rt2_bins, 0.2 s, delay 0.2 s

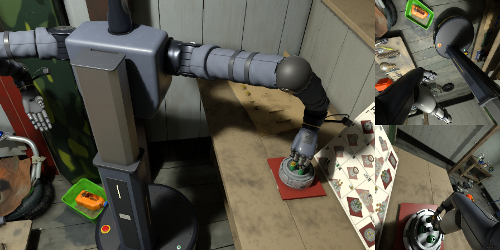R 15 -636 902, 0 0 -100, -98 18 0, 1, tips 15 34 124, 16 56 126, 6 45 63, -10 42 56, -22 42 51. L 11 376 912, -63 -77 -9, -1 -11 99, 96, tips 15 12 123, 21 -106 124, 4 -106 125, -13 -107 122, -28 -104 102. Base. Camera -802 -437 1798, 70 19 -69, 25 -97 -1

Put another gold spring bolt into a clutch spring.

0 128 128 127 128 128 128 255 128 128 128 128 128 128 128 128 128 128 128 128 128 128 128 128 128 128 128 128 128 0 128 128 128 128 128 128 128 128 128 128 128 128 128 128 128 128 128 128
